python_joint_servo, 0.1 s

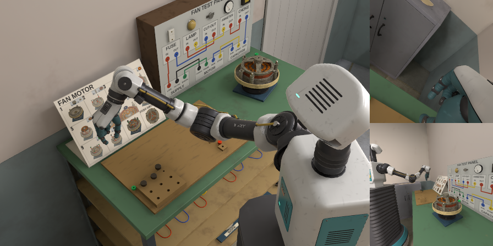R joints 47 44 78 65 -98 -39, 544 -453 201, 0 2 -100, 77 64 1, 15, tips 15 25 124, 15 68 125, 6 43 74, -10 40 66, -22 39 60. Torso joints 345. Base. Camera 323 494 1098, -3 -74 -67, -100 8 -4
arm.servo_j([0.815, 0.761, 1.363, 1.141, -1.711, -0.674])
arm.gripper.move(0.015)
arm.move_thumb(0.015, 0.025, 0.124)
arm.move_index(0.015, 0.068, 0.125)
arm.move_middle(0.006, 0.043, 0.074)
arm.move_ring(-0.010, 0.040, 0.066)
arm.move_little(-0.022, 0.039, 0.060)
torso.move(0.345)
base.move(0.000, 0.000, 0.000)

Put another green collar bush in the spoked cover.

arm.servo_j([0.743, 0.772, 1.408, 1.192, -1.678, -0.700])
arm.gripper.move(0.016)
arm.move_index(0.015, 0.068, 0.126)
arm.move_middle(0.006, 0.043, 0.075)
arm.move_ring(-0.010, 0.041, 0.066)
arm.move_little(-0.021, 0.039, 0.060)
